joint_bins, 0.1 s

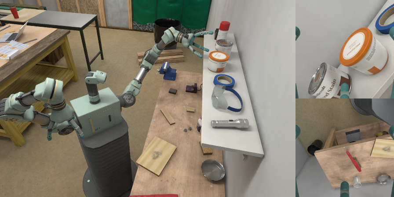R joints -16 147 65 85 -99 157 74, 302 -215 510, 0 0 -100, 0 100 0, 142, tips 0 -82 147, 71 41 147, -71 41 147. L joints 46 128 2 82 120 -69 101, 266 658 680, 89 44 -9, 38 -85 -35, 142, tips 0 82 147, 71 -41 147, -71 -41 147. Torso joints 353. Camera 995 -237 1213, -63 42 -65, 54 84 1

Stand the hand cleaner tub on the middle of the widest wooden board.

128 128 128 128 128 128 128 255 128 128 128 128 128 128 128 128 128 124 133 127 127 132 122 128 255 128 128 128 128 128 128 128 128 128 128
